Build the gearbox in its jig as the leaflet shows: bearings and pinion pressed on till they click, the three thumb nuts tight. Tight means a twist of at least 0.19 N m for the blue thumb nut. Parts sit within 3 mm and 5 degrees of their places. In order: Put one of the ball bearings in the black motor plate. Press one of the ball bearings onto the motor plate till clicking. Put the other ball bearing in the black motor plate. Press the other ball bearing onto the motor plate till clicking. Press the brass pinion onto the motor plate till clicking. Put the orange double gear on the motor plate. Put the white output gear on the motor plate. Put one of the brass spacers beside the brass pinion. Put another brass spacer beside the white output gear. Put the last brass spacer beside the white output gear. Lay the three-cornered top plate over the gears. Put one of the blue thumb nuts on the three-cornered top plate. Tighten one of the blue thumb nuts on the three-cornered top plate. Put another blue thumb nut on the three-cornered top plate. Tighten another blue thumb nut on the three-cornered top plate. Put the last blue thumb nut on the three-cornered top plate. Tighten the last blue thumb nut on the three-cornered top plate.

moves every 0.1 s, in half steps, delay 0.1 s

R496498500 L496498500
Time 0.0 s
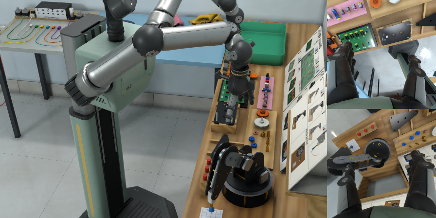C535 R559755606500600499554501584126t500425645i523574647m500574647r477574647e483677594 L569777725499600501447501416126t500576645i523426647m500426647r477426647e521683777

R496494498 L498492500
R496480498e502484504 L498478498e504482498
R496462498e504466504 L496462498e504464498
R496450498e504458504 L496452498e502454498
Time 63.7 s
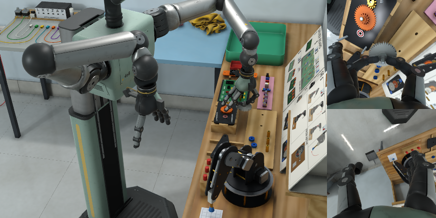C535 R481740560500600499554501584126t500425645i523574647m500574647r477574647e409666549 L572811697496600500599504512013t500519630i523411639m500488631r477407637e556715765

L425532513500542500500
L464546505500518502500t500487492i500503502m500519488r500498499
L490532503
Lt500486492i500503501m500520487r500498499
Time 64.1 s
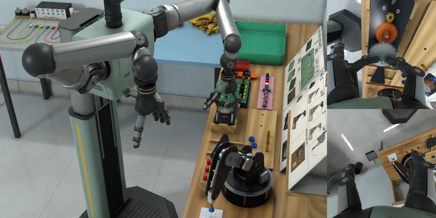C535 R481740560500600499554501584126t500425645i523574647m500574647r477574647e409666549 L559817699496600500599504486013t500519630i523413641m500488631r477410639e556717766

L498498500500500500500
Lt500485491i500502501m500521486r500501501
Li500502501m500522485
hold
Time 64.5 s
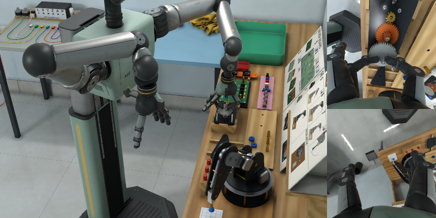C535 R482740560500600499554501584126t500425645i523574647m500574647r477574647e409666549 L559819699496600501599504485013t500519630i523416642m500488631r477409639e556718766

Lt500484490i500503501m500523484r500501500
Lt500483489i500503501m500524483r500501501
Li500503501m500524482r500502501
L502500500500502500500i500502501r500505503
L504502500500504500500r500504502
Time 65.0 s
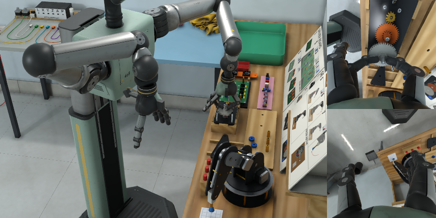C535 R482740560500600499554501584126t500425645i523574647m500574647r477574647e409666549 L559819699496600501599504486013t500519630i523420644m500488631r477410639e556718765

L502504498i500501501r500504502
L500504500i500501501r500504502
L498504500r500504502
L498504500r500504502
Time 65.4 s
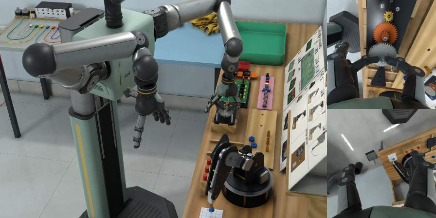C535 R482740560500600499554501584126t500425645i523574647m500574647r477574647e409666549 L560820699496600501599505484013t500519630i523421645m500488631r477415642e556718765

L498504500500500498500
L498504500r500503501
hold
Lt500483488r500503501
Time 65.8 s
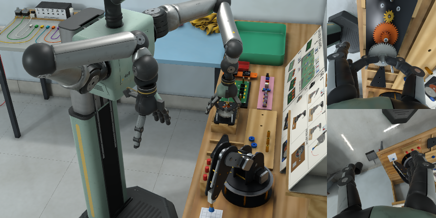C535 R482740560500600499554501584126t500425645i523574647m500574647r477574647e409666549 L560821699496600501599504484013t500519630i523422645m500488631r477420644e557719764

hold
hold
hold
L498502502
L496506502
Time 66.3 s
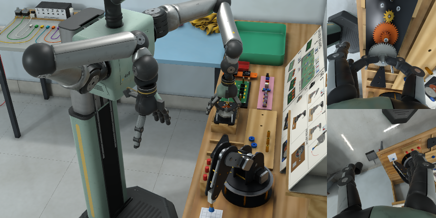C535 R482740560500600499554501584126t500425645i523574647m500574647r477574647e409666549 L560821699496600501599504484013t500519630i523422645m500488631r477422645e557719764

L496506502
hold
L496500500
hold
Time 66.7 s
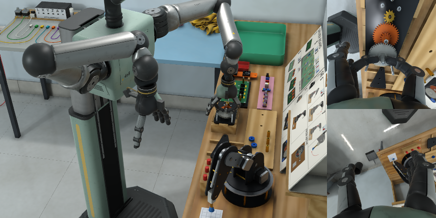C535 R482740560500600499554501584126t500425645i523574647m500574647r477574647e409666549 L560822699496600501599504484013t500518630i523422645m500488631r477422645e557719765

hold
L498500502500498500500t500487492m500519488
L498500502500496500500t500495498m500507497
L498500500500500500500t500501500m500500501
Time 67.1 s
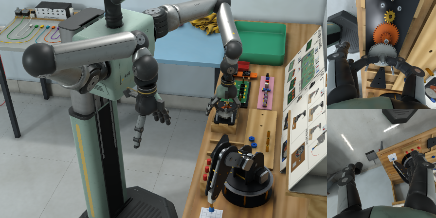C535 R482740560500600499554501584126t500425645i523574647m500574647r477574647e409666549 L560822699497600501599504484013t500518630i523422645m500488631r477422645e556719765

Lm500499500
L498502500500502500500t500502500
Lm500498499
Lt500504500m500496500
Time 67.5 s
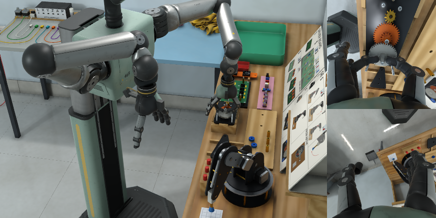C535 R482740560500600499554501584126t500425645i523574647m500574647r477574647e409666549 L559823699496600501599504484014t500519630i523422645m500487631r477422645e557719764

L500498502t500507500i500492496m500491500r500492496
Lt500509500i500486492m500489500r500484491
L498498500t500505499i500486492m500492499r500483490
L498496500t500501499i500487491r500484490
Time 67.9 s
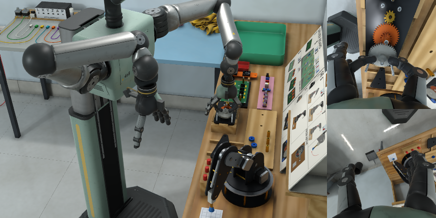C535 R482740560500600499554501584126t500425645i523574647m500574647r477574647e409666549 L560823699496600501599504484027t500525630i523416642m500480631r477415642e556719765

L498478500i500488492r500490492
Re502500500 L498456500i500490493r500493494e496480504
L507448491500496500500
L522452478500492502500r500497498
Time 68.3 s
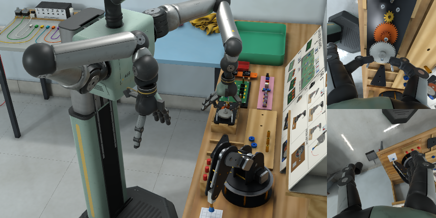C535 R482740560500600499554501584126t500425645i523574647m500574647r477574647e409666549 L560818699496600501599504484033t500526628i523400632m500476630r477400631e556717766

L544480456500484502500i500499499
L566512435500478500500
L577528424500474500500
L579530422500472500500e539506408
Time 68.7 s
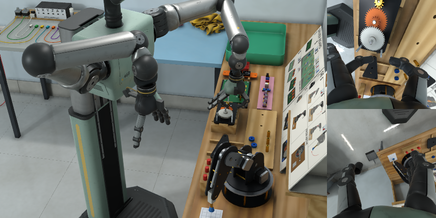C535 R481740560500600499554501584126t500425645i523574647m500574647r477574647e409666549 L569814690496600500600504495033t500526629i523399631m500476630r477397629e561715757

L579530424500472500500e535506406
L575528426500474500500e529510407
L573528427498474498500
L572530429498476498500
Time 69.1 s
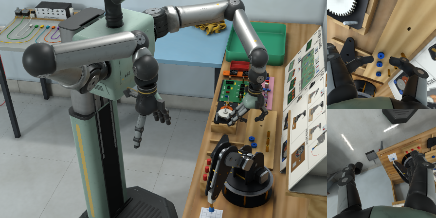C535 R482740560500600499554501584126t500425645i523574647m500574647r477574647e409665549 L587821673495600500599505516033t500526629i523399631m500476630r477397629e569716736

L559522444500480498500
L541514462500486498500
L520506480500492498500
L506500495
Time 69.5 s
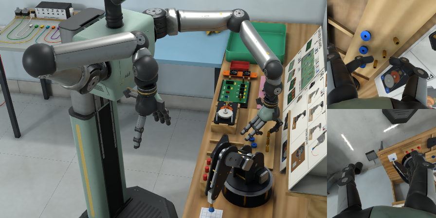C535 R482741560500600499554501584126t500425645i523574647m500574647r477574647e408666549 L601826659495600499595505532033t500526629i523399631m500476630r477397629e571722718

hold
hold
hold
L500512500498508500500t500499500m500501500
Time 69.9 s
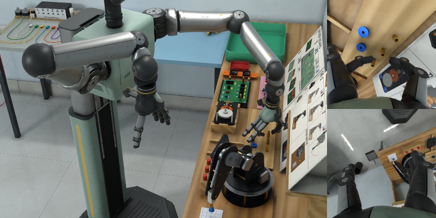C535 R481740560500600499554501584126t500425645i523574647m500574647r477574647e408666549 L601826659496600499595504532033t500526629i523399631m500476630r477397629e571722718

L500526498498514500500
L498530500t500496499i500499499m500506498r500501501
L500526500t500499500i500498498m500501500r500501500
L498520502m500502500
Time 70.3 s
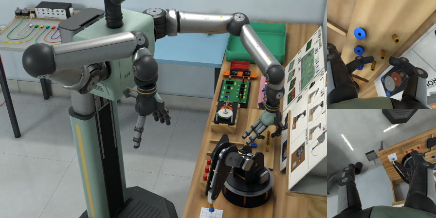C535 R482740560500600499554501584126t500425645i523574647m500574647r477574647e409666549 L601832659496600498596505526028t500524628i523399631m500478630r477398629e571725716

L498510502t500495498i500501500m500508497r500502501
Lt500500501i500498498m500500501r500497497
Lt500499500m500502500r500496496
Lt500501501m500496502r500496497
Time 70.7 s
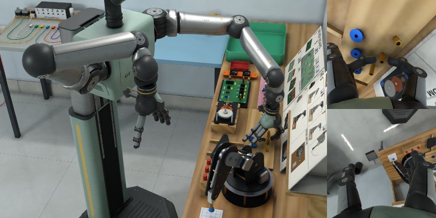C535 R482740560500600499554501584126t500425645i523574647m500574647r477574647e408666549 L601834659496600498596505526022t500522628i523402633m500483628r477403634e571726716

Lr500496496
Lt500499500m500501501r500495496
Lt500495500m500504500
Lt500494500m500505500
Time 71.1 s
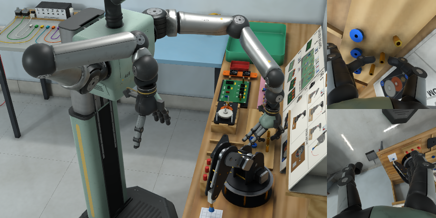C535 R482740560500600499554501584126t500425645i523574647m500574647r477574647e408666549 L601834659496600498596505526026t500523629i523400632m500480630r477399631e571726716

Lm500505500
Lt500496500m500505500
Lm500505500
Lt500497500m500505500
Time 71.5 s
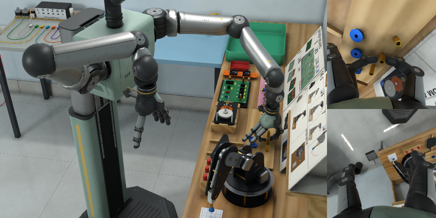C535 R482740560500600499554501584126t500425645i523574647m500574647r477574647e409666549 L601834659496600498596505526014t500517629i523400632m500485630r477397629e571726716

Lt500497500m500505500
Lt500496500m500505500
Lt500498498i500498498m500504498r500501501
Lt500494495i500501500m500511493r500504503
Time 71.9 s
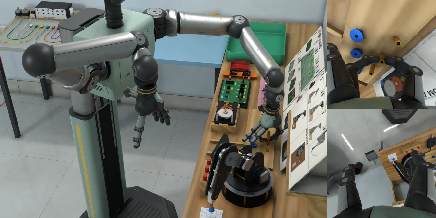C535 R482740560500600499554501584126t500425645i523574647m500574647r477574647e409666549 L601834659496600498596505526008t500515630i523400632m500489631r477397629e571726716

Lt500490492i500504503m500517487r500506505
Lt500489493i500505504m500518488r500506505
Lt500488493i500505503m500518488r500506505
Li500503502r500506505
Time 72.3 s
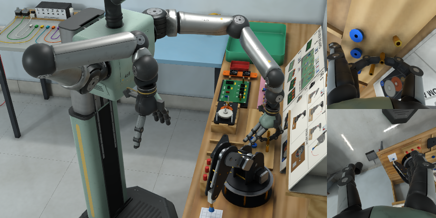C535 R482740560500600499554501584126t500425645i523574647m500574647r477574647e409666549 L601834659496600498596505526006t500514628i523407637m500491630r477402633e571726716

Li500502501r500507505
Lr500507505
L498496500
L498490500i500497498r500504503
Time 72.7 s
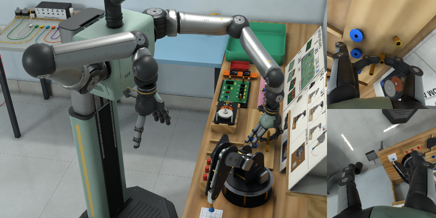C535 R482740560500600499554501584126t500425645i523574647m500574647r477574647e409666549 L601834659496600498596505526006t500514628i523415642m500491630r477410639e571726716

L498480502
L498468502r500501500
L498454502r500499499
L498436502
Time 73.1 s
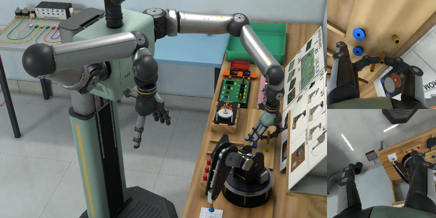C535 R482740560500600499554501584126t500425645i523574647m500574647r477574647e409666549 L601830659496600498596505526006t500514628i523415642m500491630r477413641e571724717

L495420509500502500500e500452516
L476428542500508500500
L456444581500514500500
L444468606500518500500
